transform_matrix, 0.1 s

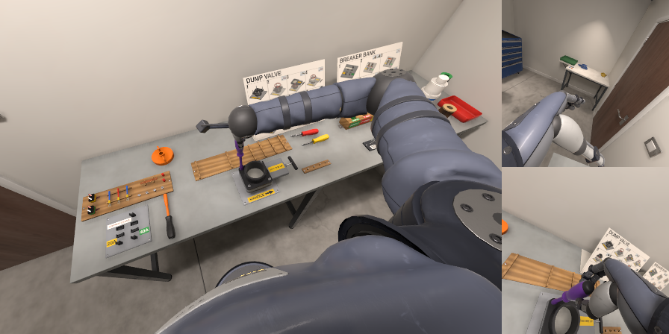R 525 -158 1109, 1 -2 -100, 95 -32 2, 20, tips 15 27 124, 24 64 125, 5 58 125, -10 43 56, -22 42 51. L 398 403 1463, 74 40 -54, 48 -88 0, 96, tips 15 12 123, 21 -106 124, 4 -106 125, -13 -107 122, -28 -104 102. Base. Head -22 57. Camera 114 -27 1613, 50 -21 -84, -38 -92 0
right matrix: 0.323 0.946 0.013 0.525 0.946 -0.322 -0.018 -0.158 -0.013 0.018 -1.000 1.109; gripper: 0.020; thumb: 0.015 0.027 0.124; index: 0.024 0.064 0.125; middle: 0.005 0.058 0.125; ring: -0.010 0.043 0.056; little: -0.022 0.042 0.051
left matrix: 0.474 0.479 0.739 0.398 0.258 -0.878 0.404 0.403 0.842 -0.001 -0.540 1.463; gripper: 0.096; thumb: 0.015 0.012 0.123; index: 0.021 -0.106 0.124; middle: 0.004 -0.106 0.125; ring: -0.013 -0.107 0.122; little: -0.028 -0.104 0.102
base: 0.000 0.000 0.000
head: -0.390 1.000

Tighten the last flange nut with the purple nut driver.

right matrix: 0.437 0.900 0.008 0.525 0.900 -0.436 -0.024 -0.158 -0.019 0.018 -1.000 1.108; gripper: 0.004; thumb: 0.020 0.048 0.118; index: 0.021 0.048 0.119; middle: 0.006 0.054 0.123; ring: -0.010 0.042 0.056; little: -0.021 0.041 0.051
left matrix: 0.474 0.479 0.739 0.398 0.258 -0.878 0.403 0.404 0.842 -0.001 -0.540 1.463
head: -0.388 0.998
